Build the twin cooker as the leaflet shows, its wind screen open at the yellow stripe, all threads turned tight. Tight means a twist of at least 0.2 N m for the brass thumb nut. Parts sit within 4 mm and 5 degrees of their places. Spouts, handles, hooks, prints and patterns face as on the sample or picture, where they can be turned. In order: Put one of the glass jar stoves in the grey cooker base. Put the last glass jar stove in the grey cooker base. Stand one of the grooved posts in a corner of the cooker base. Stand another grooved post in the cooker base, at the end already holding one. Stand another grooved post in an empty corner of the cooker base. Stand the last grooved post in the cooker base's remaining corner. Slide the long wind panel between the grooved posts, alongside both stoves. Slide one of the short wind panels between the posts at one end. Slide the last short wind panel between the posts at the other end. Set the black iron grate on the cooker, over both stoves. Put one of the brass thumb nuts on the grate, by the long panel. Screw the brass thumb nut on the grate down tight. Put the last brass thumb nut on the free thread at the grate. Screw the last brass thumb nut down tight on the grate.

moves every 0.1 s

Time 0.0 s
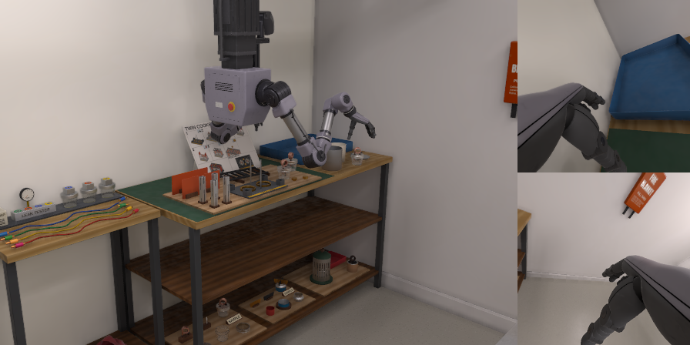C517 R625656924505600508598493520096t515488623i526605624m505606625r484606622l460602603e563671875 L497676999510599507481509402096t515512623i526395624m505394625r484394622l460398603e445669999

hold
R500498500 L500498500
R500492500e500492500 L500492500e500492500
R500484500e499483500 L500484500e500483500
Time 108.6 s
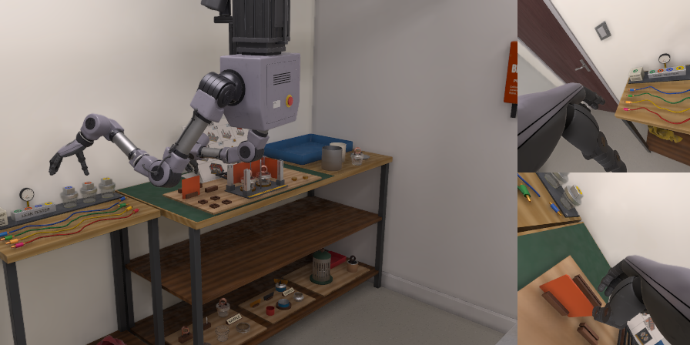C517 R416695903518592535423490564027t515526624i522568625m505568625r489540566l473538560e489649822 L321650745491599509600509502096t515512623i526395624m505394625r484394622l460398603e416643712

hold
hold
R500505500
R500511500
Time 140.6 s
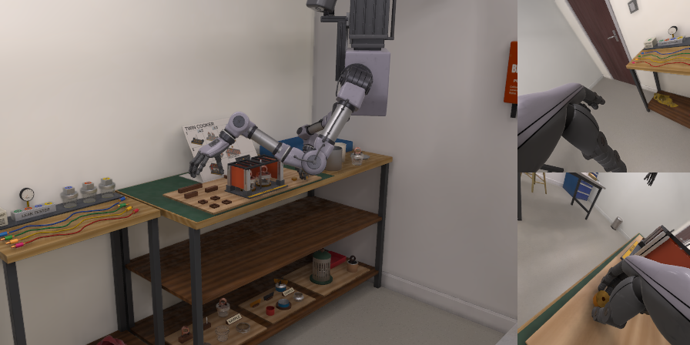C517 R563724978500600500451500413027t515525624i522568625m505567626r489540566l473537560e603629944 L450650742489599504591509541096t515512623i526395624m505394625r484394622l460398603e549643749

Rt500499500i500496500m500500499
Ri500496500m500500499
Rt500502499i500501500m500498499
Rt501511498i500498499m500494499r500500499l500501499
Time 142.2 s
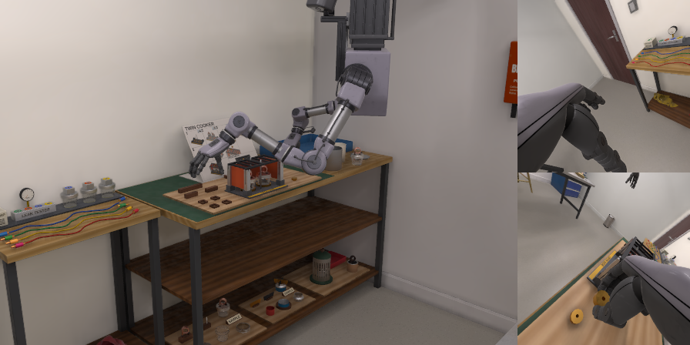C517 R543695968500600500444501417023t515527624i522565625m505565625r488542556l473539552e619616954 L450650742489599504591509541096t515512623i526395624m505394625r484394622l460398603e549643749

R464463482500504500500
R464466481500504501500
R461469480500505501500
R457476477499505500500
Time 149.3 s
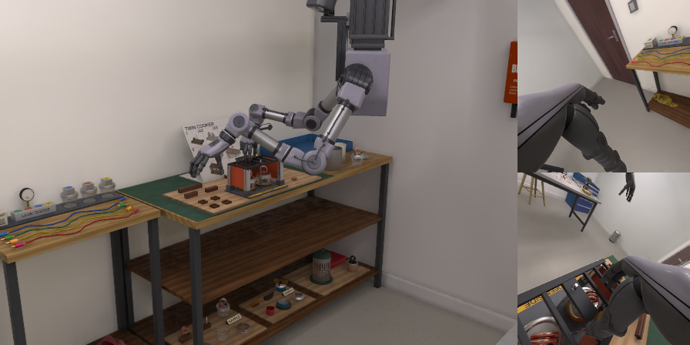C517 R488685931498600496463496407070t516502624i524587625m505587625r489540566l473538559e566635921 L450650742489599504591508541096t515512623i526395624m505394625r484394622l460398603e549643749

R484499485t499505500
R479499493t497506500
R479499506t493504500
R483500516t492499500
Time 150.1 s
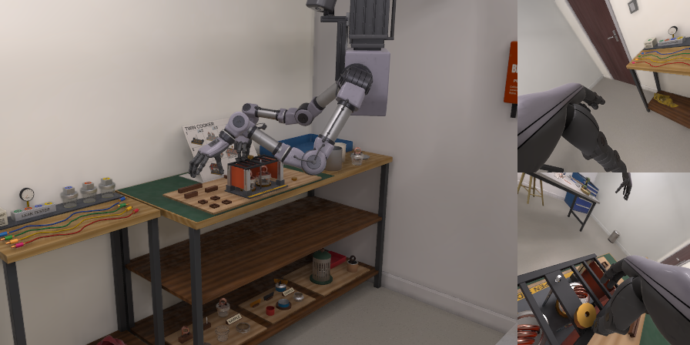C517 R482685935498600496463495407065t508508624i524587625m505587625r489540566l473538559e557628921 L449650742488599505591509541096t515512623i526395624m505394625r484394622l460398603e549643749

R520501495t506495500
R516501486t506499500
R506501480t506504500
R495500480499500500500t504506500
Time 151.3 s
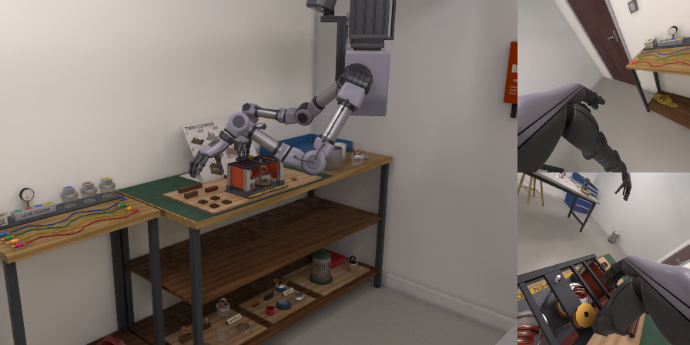C517 R481685935498600495463495407064t509508624i524587625m505587625r489540566l473538559e557628921 L449650742488599505591509541096t515512623i526395624m505394625r484394622l460398603e549643749

R522502495t505494501
R515501485t506499501
R504501480t505503501
R494501481t504506501
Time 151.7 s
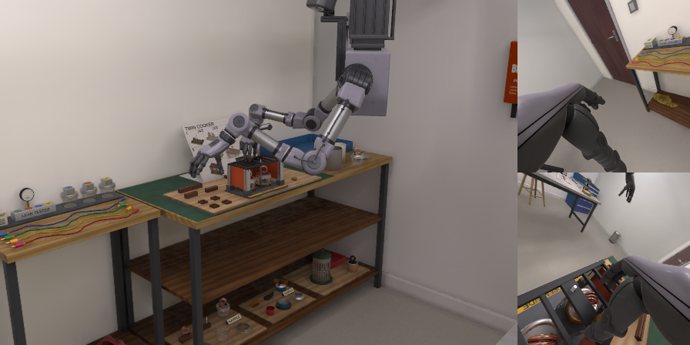C517 R488685930498600495463495407074t515498624i524587625m505587625r489540566l473538559e566635921 L450650742489599504591508541096t515512623i526395624m505394625r484394622l460398603e549643749

R484500487t501508501
R479499495t498510501
R479498507t495508500
R484499517
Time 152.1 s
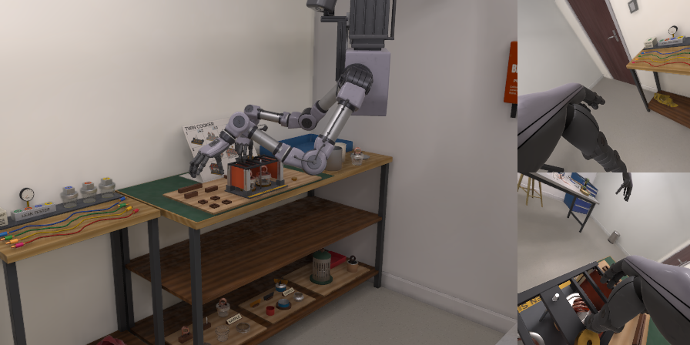C517 R481685927498600495463494407061t520511625i524587625m505587625r489540566l473538559e559632917 L450650742489599504591509541096t515512623i526395624m505394625r484394622l460398603e549643749

R496500523t494498499
R505500524t495494499
R506501522t497491500
R503501517t501489500
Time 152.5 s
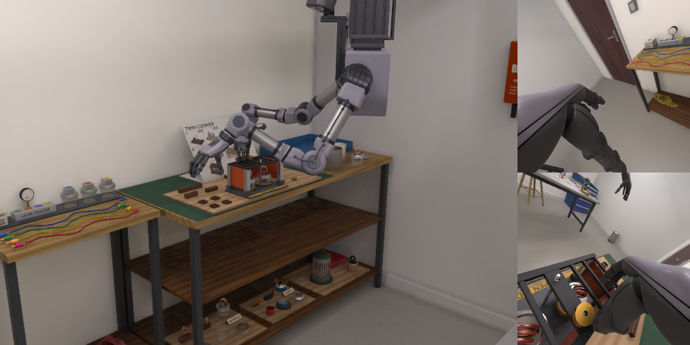C517 R480685935498600495463494407061t511511624i524587625m505587625r489540566l473538559e555626921 L450650742489599504591509541096t515512623i526395624m505394625r484394622l460398603e549643749

R510500510t503492500
R519500502t503498500
R518501499t502501500
hold
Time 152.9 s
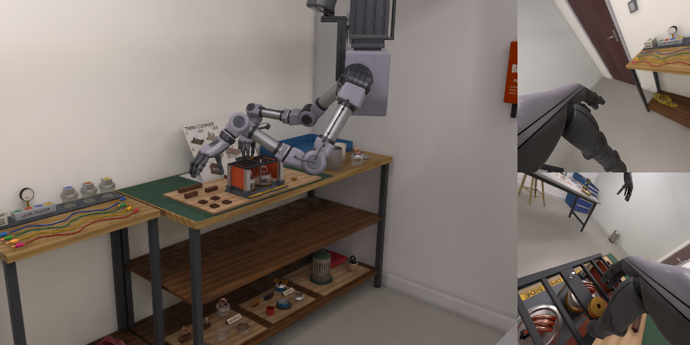C517 R486685938498600495463495407068t515505624i524587625m505587625r489540566l473538559e561630924 L450650742489599504591508541096t515512623i526395624m505394625r484394622l460398603e549643749

hold
hold
hold
hold
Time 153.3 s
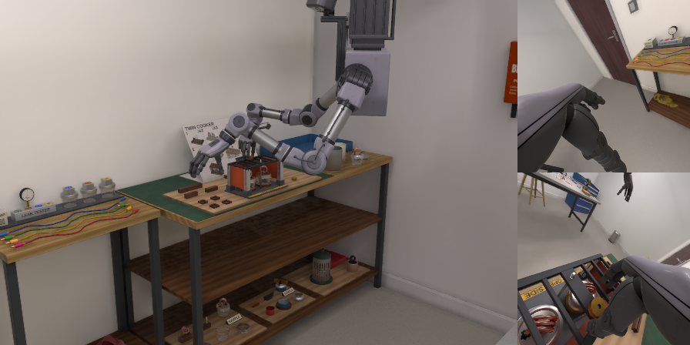C517 R486685938498600495463495407067t515506624i524587625m505587625r489540566l473538559e561630924 L450650742489599504591509541096t515512623i526395624m505394625r484394622l460398603e549643749

R501497502501497499500t500505500i500495500m500497500
R503493505503493499500t500508500i499492500m500493500
R503491506504491499500t500511500i499490500m500490500
R503492506503491499500t500510500i499494500m500490500
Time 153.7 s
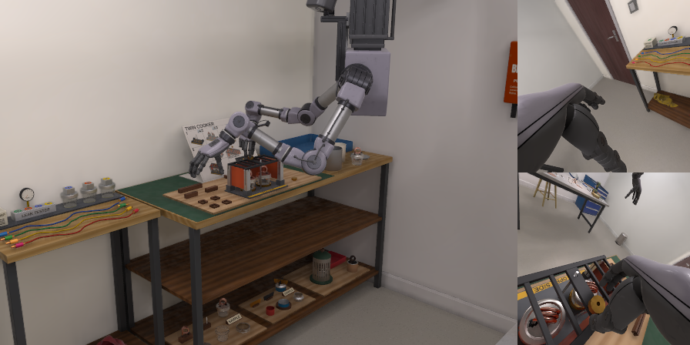C517 R487682940500600499472499404048t515515624i523578625m505579625r489540566l473538559e560628924 L450650742489599504591509541096t515512623i526395624m505394625r484394622l460398603e549643749

R502495503502491499500t500504500i500495500m500495500
R501498501501491500500t500503500i500496500m500497500
R500500500500491500500i500499500
R501501501500492500500t501509499i500496500m500495499r500500498l500500499
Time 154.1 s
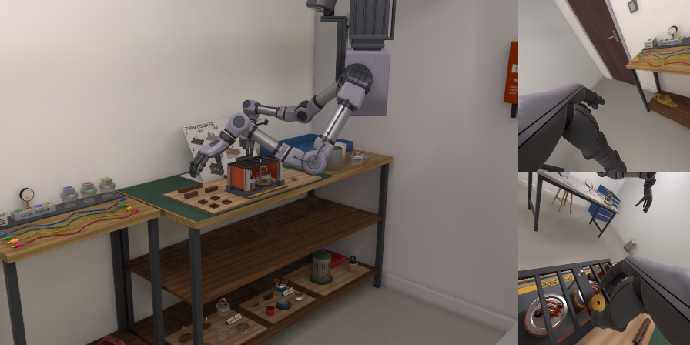C517 R488682940500600500485500401040t515519624i523575625m505574625r489540566l473538559e555625923 L450650742489599504591509541096t515512623i526395624m505394625r484394622l460398603e549643749

R500503500500492500500t500501500i500499500m500499500r500499500l500500501
R500508500500491500500t500504500i500497500m500497500l500500499
R499509500500491500500t500497501i500501501m500502501r500500501l500500501
R500507500501492500500i500501500
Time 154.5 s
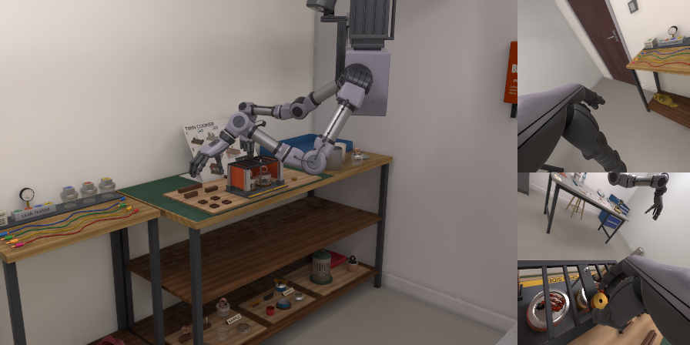C517 R488685940500600500498500400036t515522624i523573626m505573625r489540566l473538559e550620922 L450650742489599504591509541096t515512623i526395624m505394625r484394622l460398603e549643749

R500504500501495500500t500497500m500502500
Ri500501500
R500500500
hold
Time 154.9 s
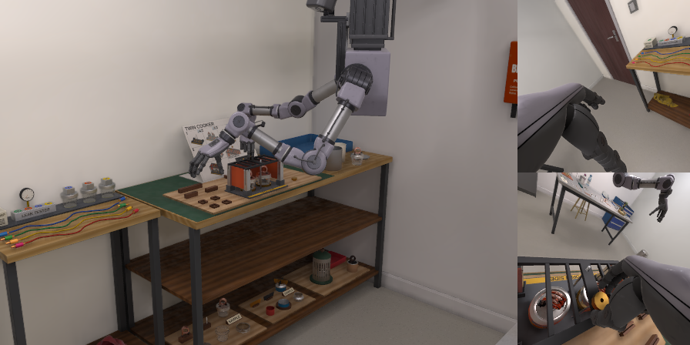C517 R488685940500600500501500400039t515520624i523574626m505574625r489540566l473538560e548618921 L450650742489599504591509541096t515512623i526395624m505394625r484394622l460398603e549643749

hold
R500502500t500502500i500498500m500498500
R500503500t500505500i499494500m500495500
hold
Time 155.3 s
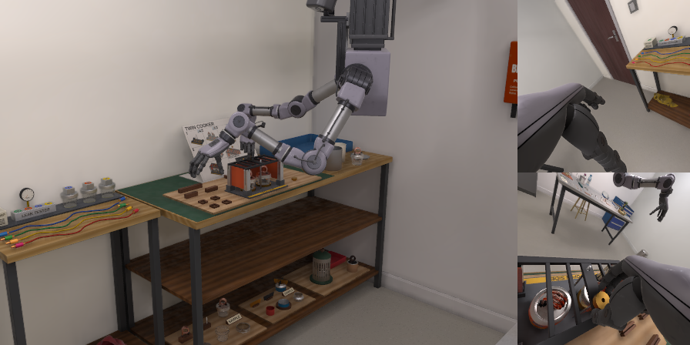C517 R488686940500600500500500400032t515523624i523570626m505571625r489540566l473538560e547618921 L450650742489599504591509541096t515512623i526395624m505394625r484394622l460398603e549643749

Rt500504500i499494500m500495500
Rt500499500i499494500m500495500
Ri499494500m500495500
Ri499494500m500495500
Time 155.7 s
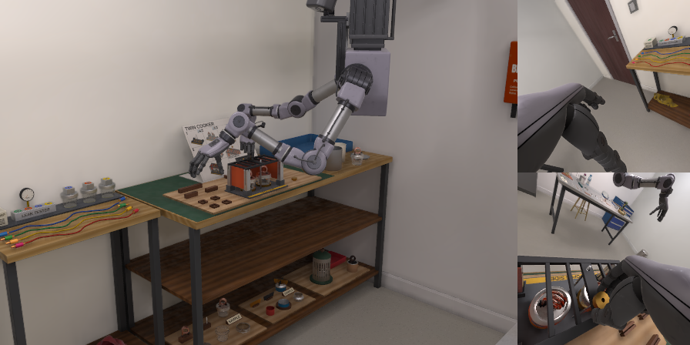C517 R488686940500600500500500400027t515522624i522564626m505565625r489540566l473538560e547618921 L450650742489599504591509541096t515512623i526395624m505394625r484394622l460398603e549643749

R500501500t500501500i500498500m500499500
Rt501517496i499491497m500493497r500500499l500500499
Rt503533489i499484493m500486493r500500497l500500497
Rt505542482i498478490m500481490
R500500501500502500500r500500497l500500497
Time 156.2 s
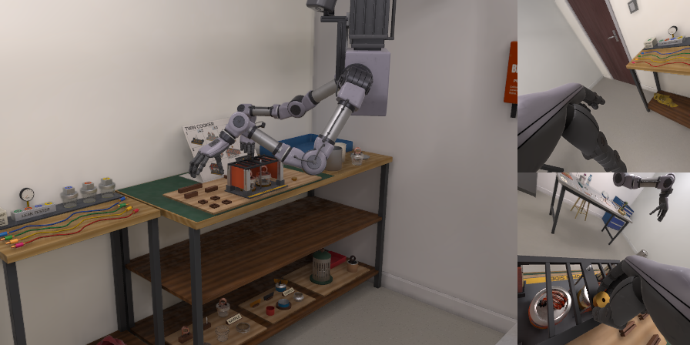C517 R488686940500600500500500400022t515525624i522562625m505563624r489540563l473538557e547618921 L450650742489599504591509541096t515512623i526395624m505394625r484394622l460398603e549643749

R499499501500511500500t505541482i498477491m500480491r500500497
R499499500500521500500l500500498
R499499500500526500500r500500497l500500498
R499500500500527500500
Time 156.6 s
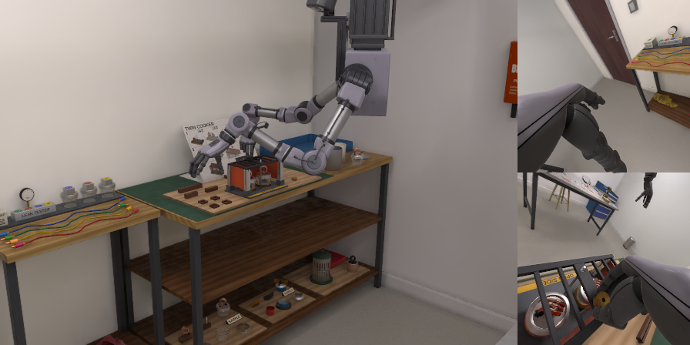C517 R488686940500600500476501403022t514526624i522562626m505563625r489540560l473538555e557627923 L450650742489599504591509541096t515512623i526395624m505394625r484394622l460398603e549643749

R499500500500527500500i498477490m500480490r500501497l500501498
R500499500500526501500
R500500501500526501500
R499500501500526500500t507541481r500501499l500501498
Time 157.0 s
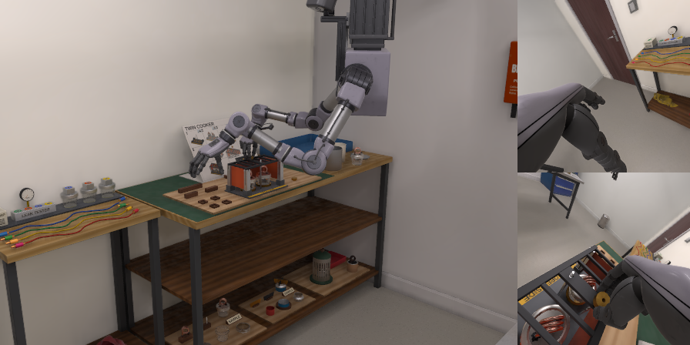C517 R488686940500600500440500420022t513526624i522562626m505563625r488541557l473539553e571635924 L450650742489599505591509541096t515512623i526395624m505394625r484394622l460398603e549643749

R499500501500526500500
R500500501500527500500t507538484i498479491m500482491r500501499
R500500501500527500500t506535486i498480492m500483492r500501499l500501499
R500500501500525500500t506537484i498479491m500482491
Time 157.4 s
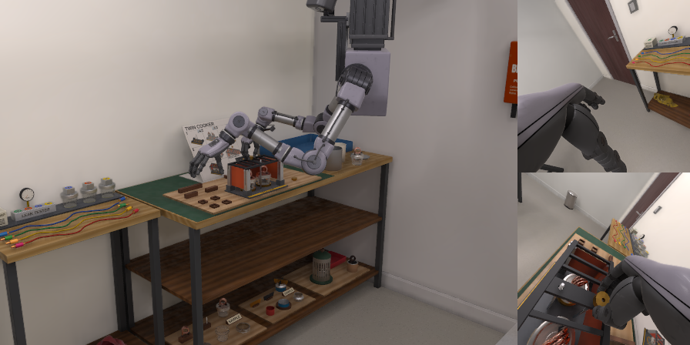C517 R487686940500600500415500448022t515526624i522562626m505563625r488543556l472540551e580641923 L450650742489599504591509541096t515512623i526395624m505394625r484394622l460398603e549643749

R500500500500516500500t506541481i498477490m500480490
hold
hold
hold
hold
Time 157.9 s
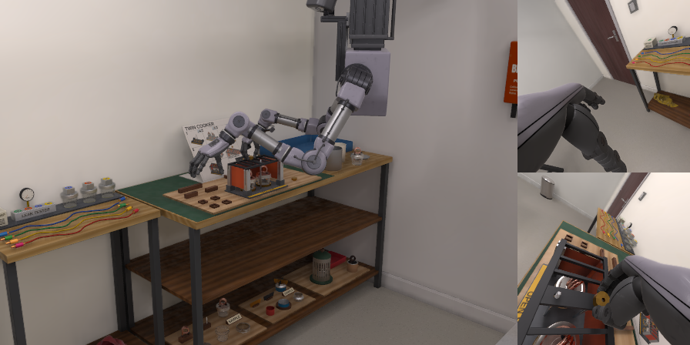C517 R487686940500600500408500461022t515526624i522562626m505563625r488543556l472540550e583643921 L450650742489599504591509541096t515512623i526395624m505394625r484394622l460398603e549643749

R501500500500511500500
R500500501500523500500
R500500500500528500500
R500500500501528500500
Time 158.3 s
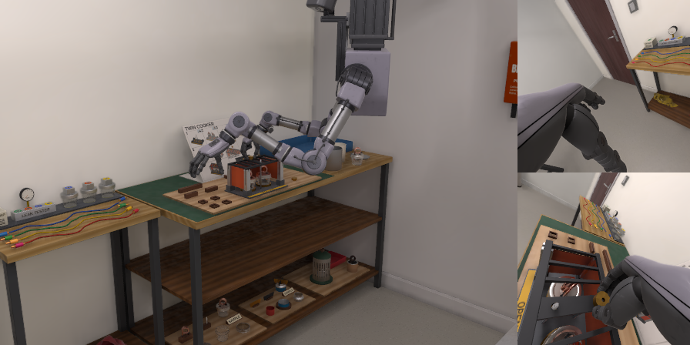C517 R487686940500600499401500485022t515526624i522562626m505563625r488543556l472540550e586646917 L450650742489599504591509541096t515512623i526395624m505394625r484394622l460398603e549643749

R500500500501528500500
R500500500500529499500
R501500501500528499500
R501500500501528500500
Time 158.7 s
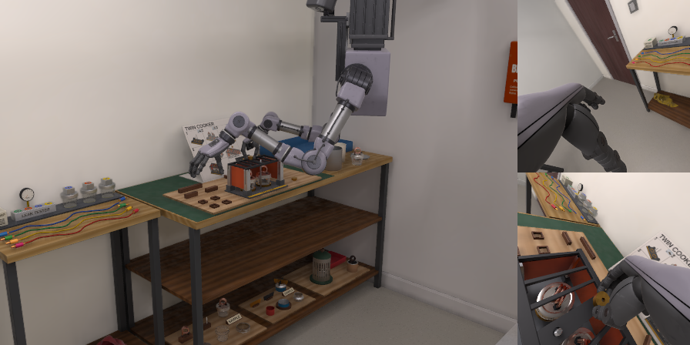C517 R487686940500600499404500526022t515526624i522562626m505563625r488543556l472540550e586650908 L449650742489599504591509541096t515512623i526395624m505394625r484394622l460398603e549643749

R501500500501528500500
R501500500500526499500
R500500500500517499500
hold
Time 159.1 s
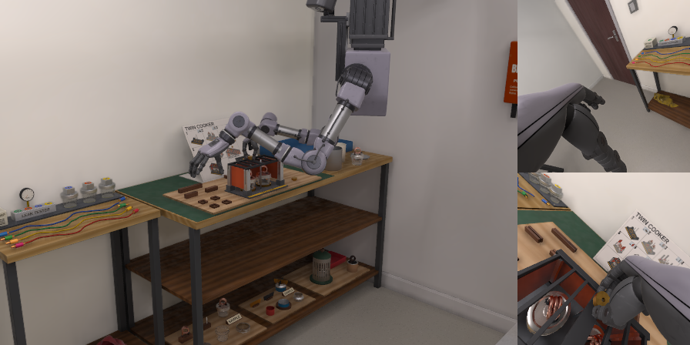C517 R487686941500600500418500557022t515526624i522562626m505563625r488543556l472540550e583651900 L449650742488599504591509541096t515512623i526395624m505394625r484394622l460398603e549643749

hold
hold
R501500500500511499500
R501500500500523499500
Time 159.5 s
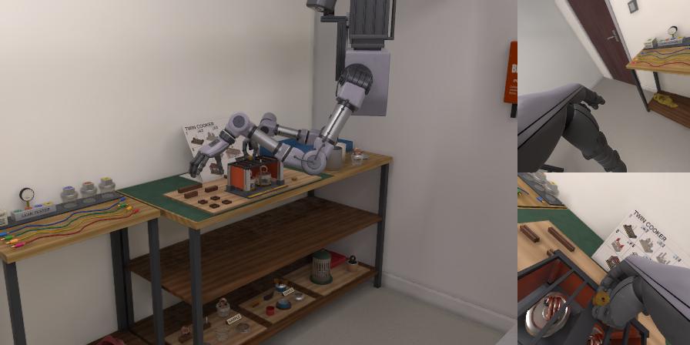C517 R487686941500600500422500562022t516526624i522563626m505563625r488543556l472540550e582651899 L450650742489599504591509541096t515512623i526395624m505394625r484394622l460398603e549643749

R501500500500529500500
R501500500500528500500
R501500500500529499500
R501500500500528499500
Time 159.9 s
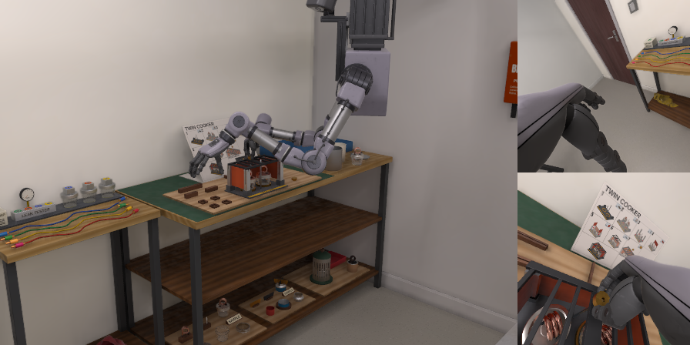C517 R487686941500600500453500588022t516526624i522563626m505563625r488543556l472540550e575650893 L450650742489599504591509541096t515512623i526395624m505394625r484394622l460398603e549643749

R501500500500529499500
R501500500500527499500
R501500499500518499500
hold
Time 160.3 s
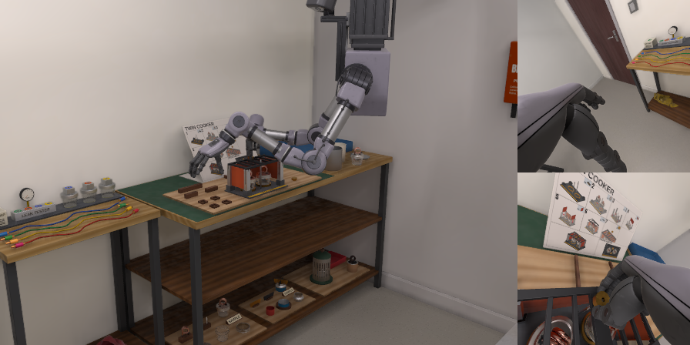C517 R487686941500600500487500599022t516526624i522563626m505563625r488543556l472540550e568646890 L449650742488599504591509541096t515512623i526395624m505394625r484394622l460398603e549643749

hold
hold
R501500500500512500500
R501500500500524500500
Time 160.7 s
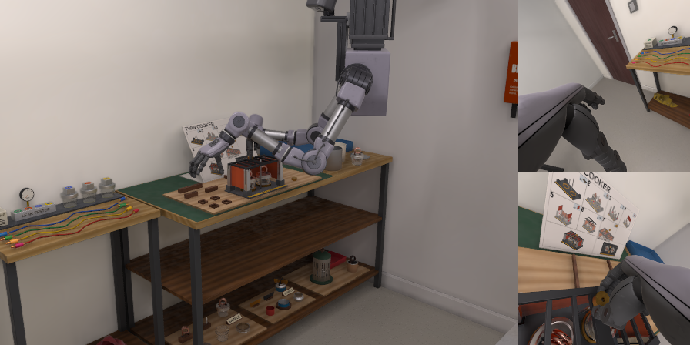C517 R487686941500600500494500600022t516526624i522563626m505563625r488543556l472540550e566645890 L450650742489599504591509541096t515512623i526395624m505394625r484394622l460398603e549643749

R501500500500529499500
R501500500500530499500t504540482
R501500499500530500500
R501500499499529500500
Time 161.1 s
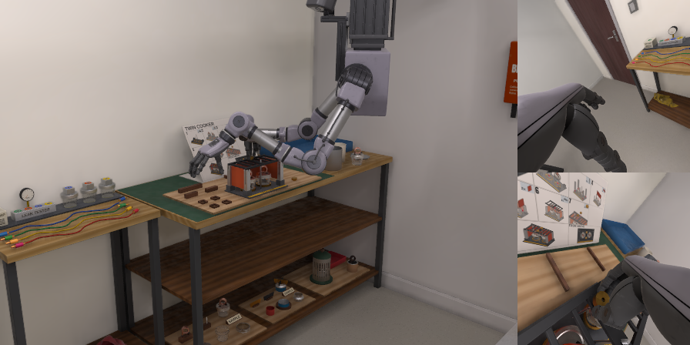C517 R487686941500600501537499593022t515526624i522562626m505563625r488543556l472540550e555638890 L449650742488599504591509541096t515512623i526395624m505394625r484394622l460398603e549643749

R501500499499530500500
R501499499500528499500
R501499499500517499500
hold
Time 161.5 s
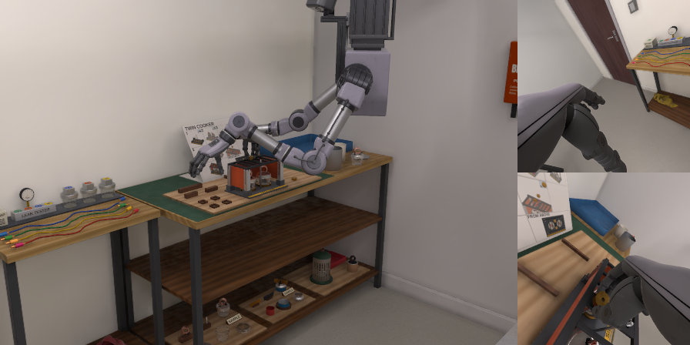C517 R487686941500600501567499574022t515526624i522562626m505563625r488543556l472540550e546629893 L449650742488599504591509541096t515512623i526395624m505394625r484394622l460398603e549643749

R501500499499501500500
hold
hold
R501500499500510500500
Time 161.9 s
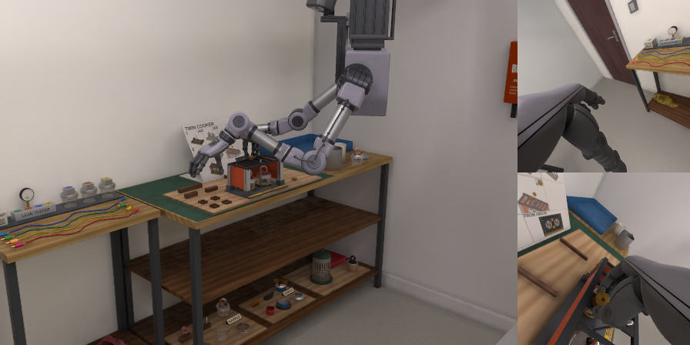C517 R487686941500600500568500573022t515526624i522562626m505563625r488543556l472540550e545629893 L449650742489599504591509541096t515512623i526395624m505394625r484394622l460398603e549643749

R500500499500520500500
R500500499499525500500
R500500499499524500500
R501499499500515500500
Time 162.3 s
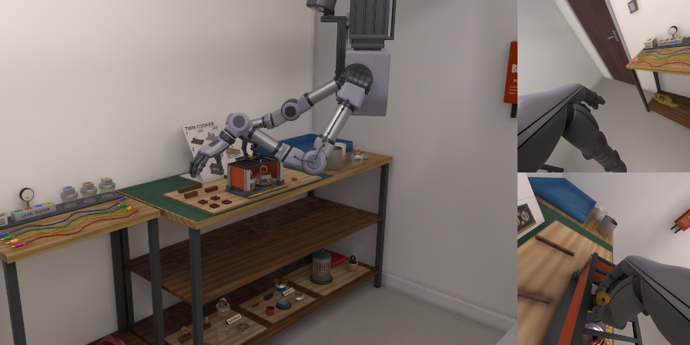C517 R487686941500600500588500547022t515526624i522562626m505563625r488543556l472540550e535615897 L450650742489599504591509541096t515512623i526395624m505394625r484394622l460398603e549643749

R501499499500506500500
hold
hold
R500499499t502531488i499482493m500486493
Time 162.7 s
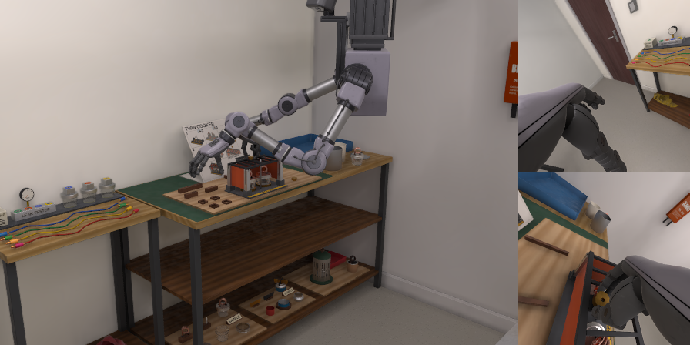C517 R488686941500600501591500542022t516526624i522562626m505563625r488543556l472540550e534611897 L449650742489599504591509541096t515512623i526395624m505394625r484394622l460398603e549643749

R500498499t501511497i500494498m500495498
Rt500499500i500501500m500501500
hold
R499498500t499500500m500501500
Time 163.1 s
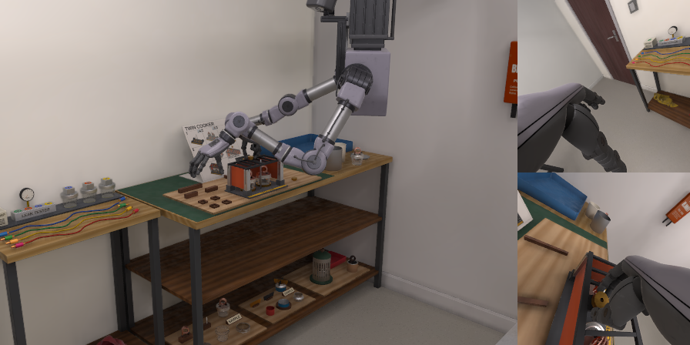C517 R488686941500600500591499542026t516523624i522565626m505564625r488543556l472540550e534612897 L450650742489599504591509541096t515512623i526395624m505394625r484394622l460398603e549643749

Ri500500499
Rt500498500i500502500m500503500
R500500500500498500500t500495499i501508499m500507499r500499503l500499503
R499500500500487500500t500494500i501511500m500509500r500499505l501498505
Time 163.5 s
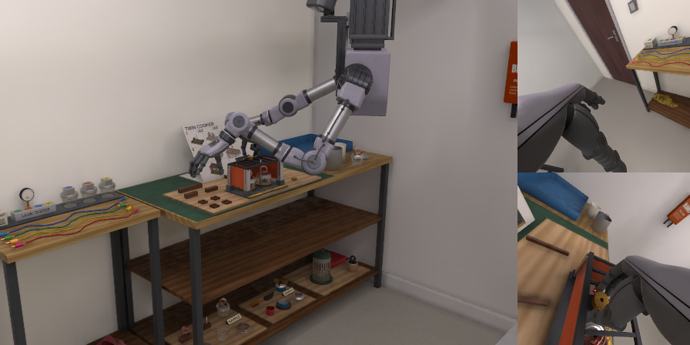C517 R487685941500600500589500545035t516520624i523570625m505570625r488542557l472539552e534613897 L449650742489599504591509541096t515512623i526395624m505394625r484394622l460398603e549643749

R499501500500476501500t499498500i501507500m500506500r500499505l501498506
R501502499500470500500i500502500r500499505l500499505
R500501500500464500500t500502500i500499500r500499505l500500504
R499500500500456500500r500499504l500500502
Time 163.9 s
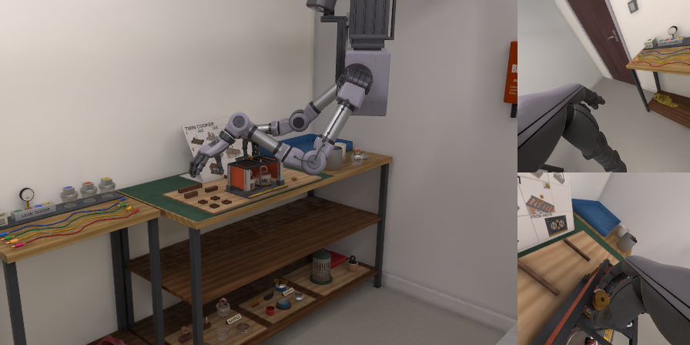C517 R487685941500600500558500581040t515519624i523574625m505574625r489541564l473538559e547630893 L449650742489599504591509541096t515512623i526395624m505394625r484394622l460398603e549643749

R500501500500450500500
R500501499500447501500
R500500499500447501500
R500500500500448501500l500500501
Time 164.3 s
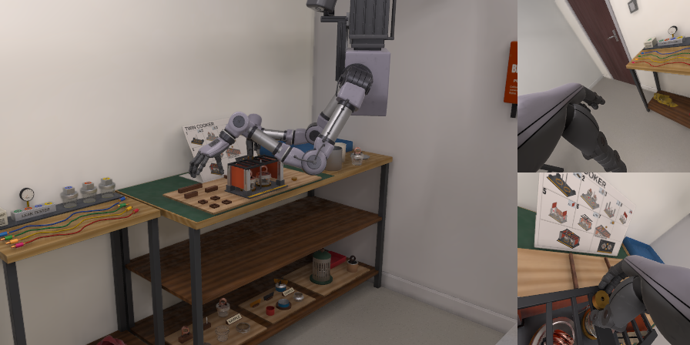C517 R487686941500600500486500599039t515520624i523574626m505574625r489540566l473538559e565645890 L450650742489599505591508541096t515512623i526395624m505394625r484394622l460398603e549643749

R499500500500447501500
R499500500500447501500
R500500500500447501500
R500500499499447500500
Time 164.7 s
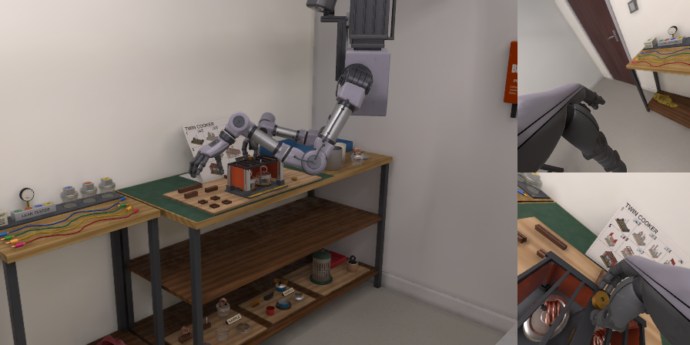C517 R487686940501600501420500561039t515520624i523574626m505574625r489540566l473538560e581651897 L450650742489599505591509541096t515512623i526395624m505394625r484394622l460398603e549643749

R500500499499446500500
R500499500499447501500
R500500500499447501500
R500500500498447500500
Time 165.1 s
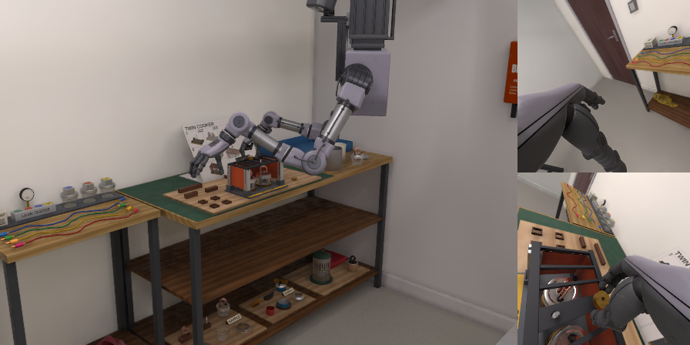C517 R487686940501600502401501487039t515520624i523574626m505574625r489540566l473538560e586647914 L450650742489599505591509541096t515512623i526395624m505394625r484394622l460398603e549643749

R500499500498447500500
R500498501498447500500
R500499501498447500500
R500499500498447500500
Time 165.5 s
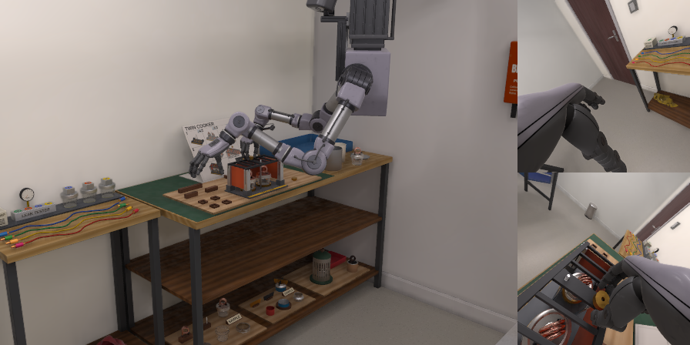C517 R488686941500600501438501421039t515520624i523574626m505574625r489540566l473538560e574637924 L450650742489599504591509541096t515512623i526395624m505394625r484394622l460398603e549643749

R500499500499451499500
R500499500499457499500
R500498500499462499500
R501498499499472499500
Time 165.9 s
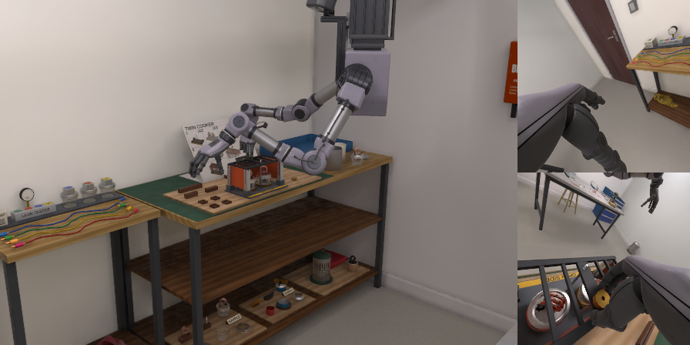C517 R488686941499600500494500400039t515520624i523574626m505574625r489540566l473538560e552623922 L450650742489599504591509541096t515512623i526395624m505394625r484394622l460398603e549643749

hold
R501499499500497499500
R501500499
hold
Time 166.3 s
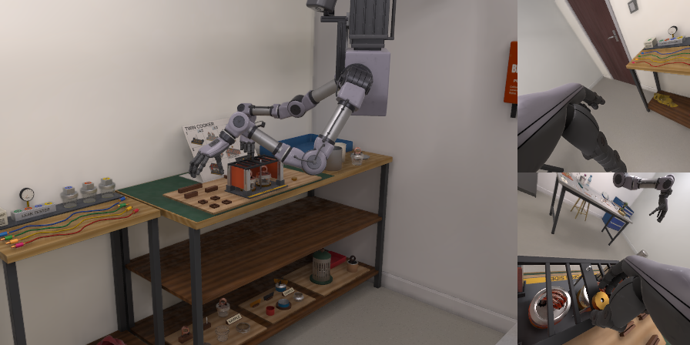C517 R488685940500600500501500400039t515520624i523574626m505574625r489540566l473538560e547617921 L450650742489599504591509541096t515512623i526395624m505394625r484394622l460398603e549643749

Ri500499500
R500501500t500503500i500496500m500496500
R500502500t500504500i499495500m500495500
Rt500504500i499494500m500495500
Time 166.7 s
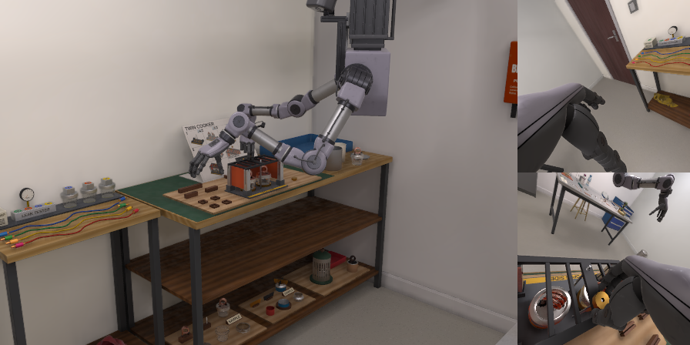C517 R488686940500600500500500400032t515523624i523570626m505570625r489540566l473538560e547617921 L450650742489599504591509541096t515512623i526395624m505394625r484394622l460398603e549643749

Rt500504500i499494500m500495500
Ri499494500m500495500
Rt500498500i499494500m500495500
Rt499500500i500498500m500499500
Rt501518496i499492497m500493497r500500499l500500498
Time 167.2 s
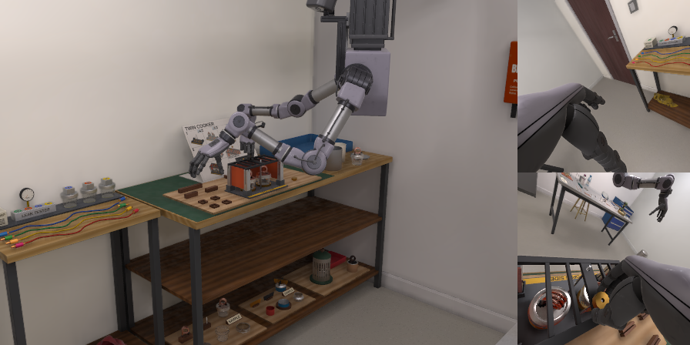C517 R488686940500600500500500400027t515522624i522564626m505565626r489540566l473538560e547617921 L450650742489599504591509541096t515512623i526395624m505394625r484394622l460398603e549643749

Rt503534488i499485494m500487494r500500497
Rt505542481i498479491m500481491l500500497
Rr500500497
Rt505541481i498478491m500480490r500500497l500500498
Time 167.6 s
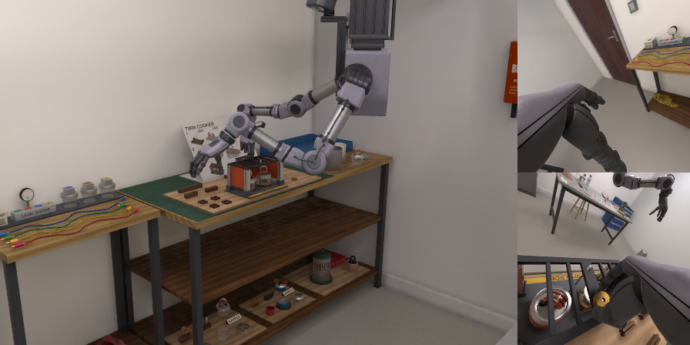C517 R488686940500600500500500400022t515527624i522563625m505564625r489540562l473538557e547617921 L450650742489599504591509541096t515512623i526395624m505394625r484394622l460398603e549643749

R499500500500508500500l500500498
R499500500500520500500r500500497l500500498
R500500499500528500500
R499500499500530500500r500501497l500501498
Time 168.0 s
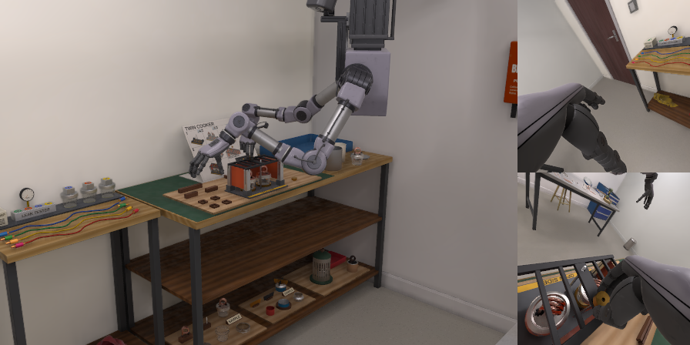C517 R488686940500600500477500403022t514527624i522563625m505564625r489540559l473538555e557626923 L450650742489599505591509541096t515512623i526395624m505394625r484394622l460398603e549643749

R499500500500530500500
R499500500500530500500
R499500500500530501500r500501499l500501498
R499500500500530501500
